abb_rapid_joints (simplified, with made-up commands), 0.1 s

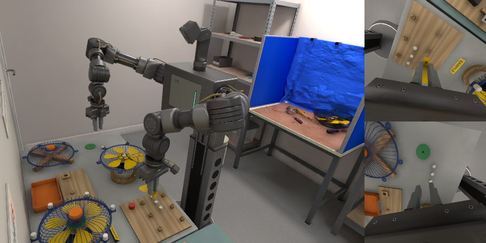R joints 111 38 -117 120 -71 7 65, 461 -272 158, 1 -2 -100, -97 -26 -1, 21. L joints 109 33 -121 115 -65 6 87, 479 249 130, 0 0 -100, 99 15 0, 13. Torso joints 779. Base. Camera 927 823 768, -63 -65 -42, -75 66 11
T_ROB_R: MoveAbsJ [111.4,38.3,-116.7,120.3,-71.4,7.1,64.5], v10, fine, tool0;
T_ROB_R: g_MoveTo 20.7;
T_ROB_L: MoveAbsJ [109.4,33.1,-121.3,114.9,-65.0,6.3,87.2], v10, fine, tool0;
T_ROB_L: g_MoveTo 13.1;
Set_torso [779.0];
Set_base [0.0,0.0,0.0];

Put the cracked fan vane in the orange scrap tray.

T_ROB_R: MoveAbsJ [112.3,30.1,-113.3,121.5,-71.6,10.0,65.6], v400, fine, tool0;
T_ROB_L: MoveAbsJ [111.6,32.5,-122.0,117.5,-64.1,7.1,65.0], v150, fine, tool0;
T_ROB_L: g_MoveTo 0.0;
